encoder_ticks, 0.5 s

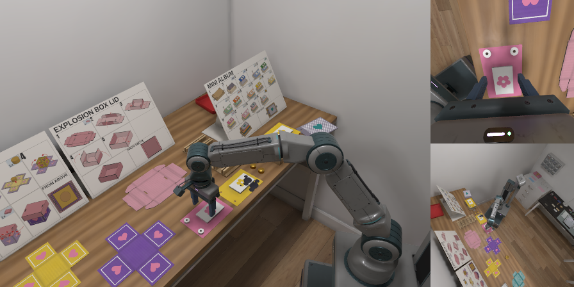R joints 8 32 23 70 -12 80 130, 634 55 59, 1 0 -100, 90 -45 1, 68. Torso joints 229. Base. Camera 363 725 924, 24 -74 -63, -96 -27 -5
2141,2409,2305,2845,1914,2958,3524,68,229,0,0,2048

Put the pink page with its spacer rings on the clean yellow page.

2140,2422,2294,2904,1912,2891,3528,68,229,0,0,2048
